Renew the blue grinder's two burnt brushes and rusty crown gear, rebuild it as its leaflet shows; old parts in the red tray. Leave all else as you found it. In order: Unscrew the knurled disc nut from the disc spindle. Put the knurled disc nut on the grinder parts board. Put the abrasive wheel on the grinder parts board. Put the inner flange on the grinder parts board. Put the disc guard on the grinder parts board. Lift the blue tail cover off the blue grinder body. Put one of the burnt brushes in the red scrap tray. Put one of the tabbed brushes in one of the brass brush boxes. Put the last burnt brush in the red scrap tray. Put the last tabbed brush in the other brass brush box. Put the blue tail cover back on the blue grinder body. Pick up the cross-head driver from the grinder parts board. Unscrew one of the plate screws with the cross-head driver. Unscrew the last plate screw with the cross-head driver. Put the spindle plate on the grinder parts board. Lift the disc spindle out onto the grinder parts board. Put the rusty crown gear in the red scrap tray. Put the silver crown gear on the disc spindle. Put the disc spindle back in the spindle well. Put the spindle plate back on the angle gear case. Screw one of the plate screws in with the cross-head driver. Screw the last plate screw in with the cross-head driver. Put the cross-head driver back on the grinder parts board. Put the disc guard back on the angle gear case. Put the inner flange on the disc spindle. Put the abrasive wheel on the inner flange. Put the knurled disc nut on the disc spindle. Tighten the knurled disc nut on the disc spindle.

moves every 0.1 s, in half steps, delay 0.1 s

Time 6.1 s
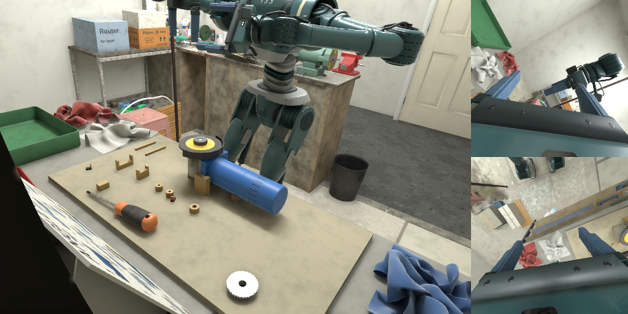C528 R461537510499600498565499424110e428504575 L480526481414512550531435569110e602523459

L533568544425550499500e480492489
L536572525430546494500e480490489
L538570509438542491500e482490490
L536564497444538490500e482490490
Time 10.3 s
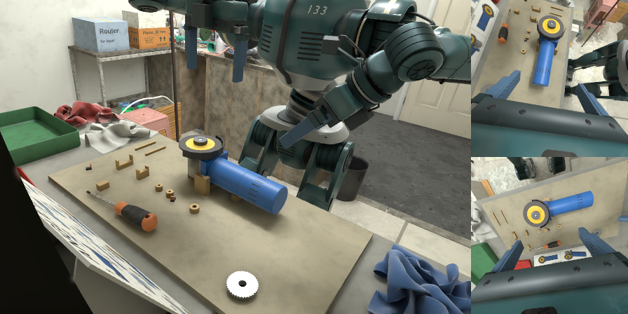C528 R491537405499600498578499437110e446504462 L532555383451577541563499577110e633518377

B506508503
B503505501
hold
hold
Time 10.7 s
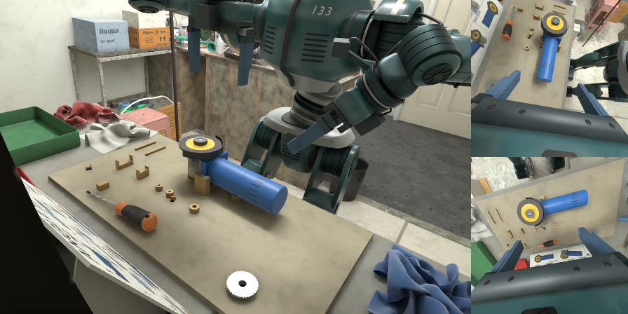C528 R492537402499600498578499438110e447504459 L534555380451577541563499578110e635518374

hold
hold
hold
hold
hold
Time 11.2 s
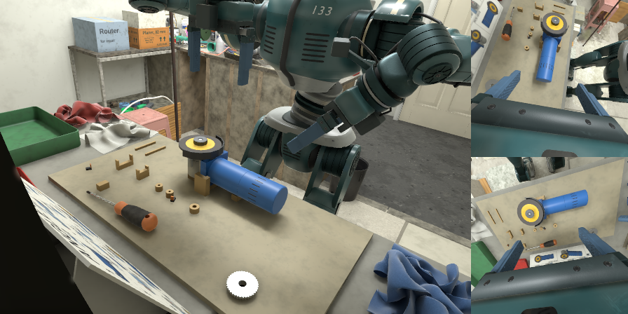C528 R492537402499600498578499438110e447504459 L534555381451577540563499578110e635518374

R500486500e503480504
R500476500500508500460e505458509
R500482500500546500460e506446515
R500494500500586500460e504458514
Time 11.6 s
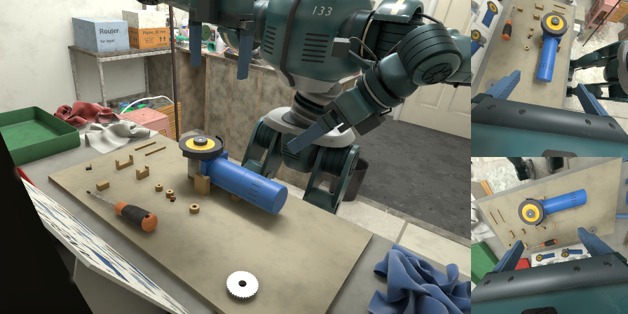C528 R492534402499600498568500427099e448497461 L534555381451577540563499578110e635518374

R500498500500604500460
R500500500500608500460
R500500500500608500464
R500498500500606500500
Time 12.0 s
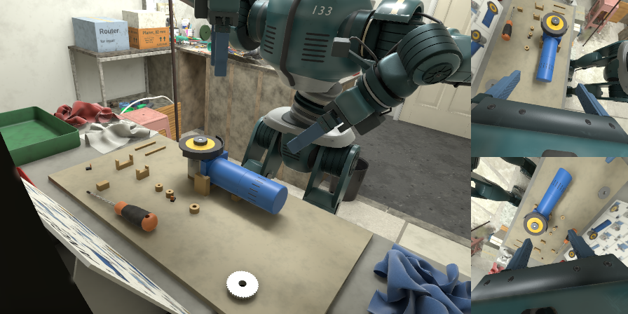C528 R492533402498600500495500400063e449492462 L534555381451577540563499578110e635518374

R500500500500608500500e505476509
R500500498498608500500
R500500498498608500500
R500500500500608500500
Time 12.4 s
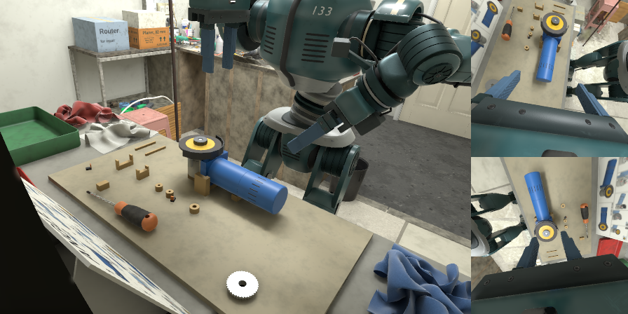C528 R491533402498600500431499428045e449488464 L534555381451577540563499578110e635518374

R500500500500608500500
R500502502500602500500e507476509
R496512513500572500500
R487528524500538500500
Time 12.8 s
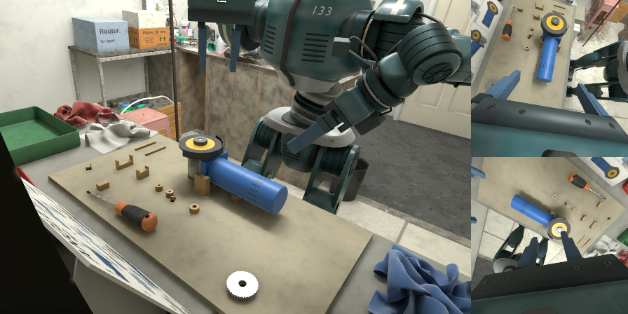C528 R491534402499600502400499497045e451484465 L534555381451577540563499578110e635518374

R481554533500524500500e465526523
R479576537500522500500
R481588537500520500500
R483590537500520500500
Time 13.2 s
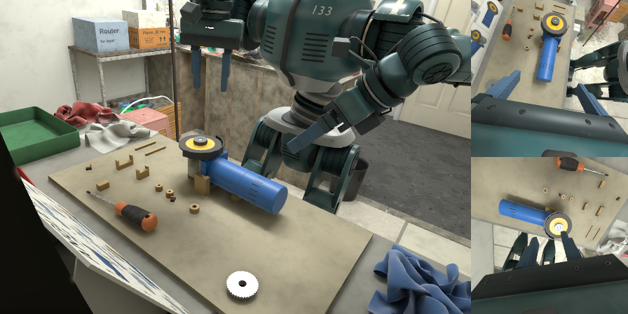C528 R487547410499600502401499517045e445488470 L534555381451577540563499578110e635518374

R483590537500522500500
R483590535500522500500
R488582526500520498500
R492570517500520500500
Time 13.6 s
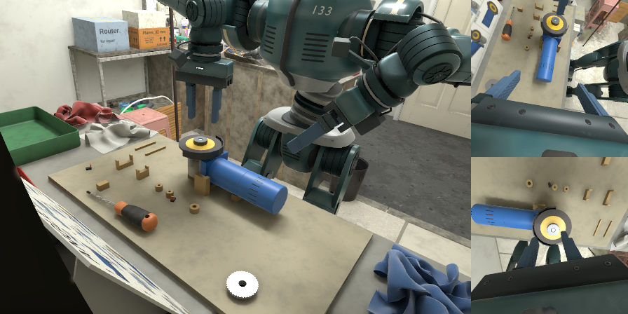C528 R483569418500600502406500534045e437497475 L534555381451577540563499578110e635518374

R495552509
R496538503500504500500e501510494
R498528500e501510494
R500520498e501510494
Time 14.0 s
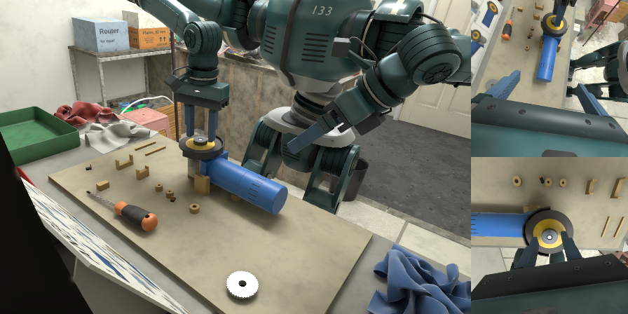C528 R482578419500600502408499539045e437501474 L534555381451577540563499578110e635518374

hold
R500502500
hold
hold
R498500498
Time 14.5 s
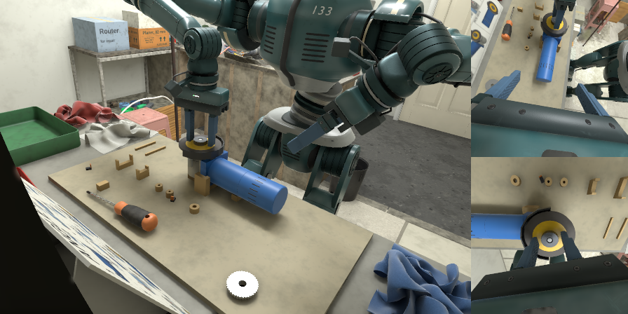C528 R482580419500600502408499539045e437502474 L534555381451577540563499578110e635518374

R498498498500500500460
R498498500500500500460
R500500500500500500460
R500500500
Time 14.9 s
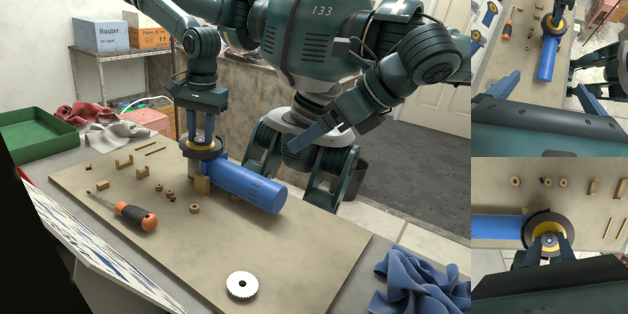C528 R482580419500600502408499539030e437502474 L534555381451577540563499578110e635518374

hold
hold
R500500500500454500500
R500500500500408500500
R500500500500394500500
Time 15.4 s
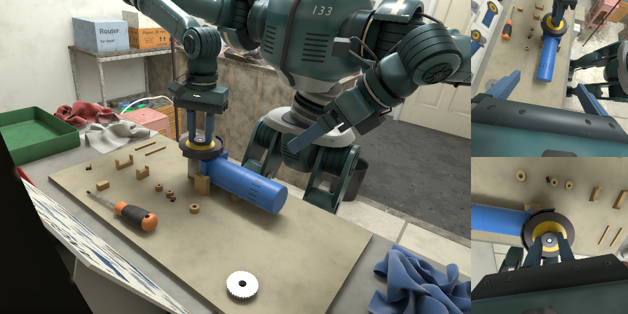C528 R482580419500600502400499507029e436503474 L534555381451577540563499578110e635518374

R500500500500392500500e498506500
R500500502500390500500
R500500502500390500500
R498500500500392500500
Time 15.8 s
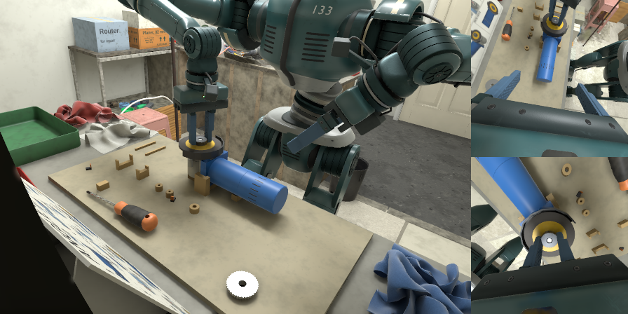C528 R482580418498600501427499431029e436505474 L534555381451577540563499578110e635518374

R498500500500394500500e500504500
R500500500500392500500
R500500500500392500500
R500500500500392500500
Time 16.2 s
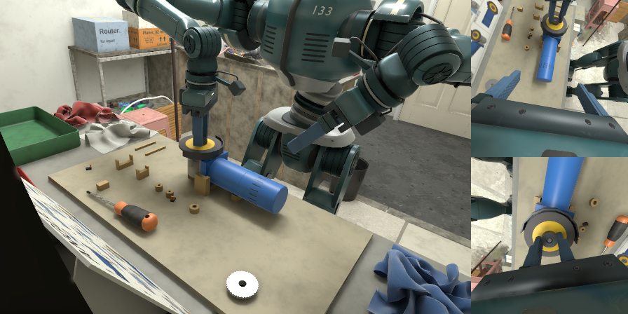C528 R483579418498600499500499400029e435506474 L534555381451577540563499578110e635518374

R500500500500392500500
R500500500500392500500e500502500
R500500500500392500500
R500500500500392500500
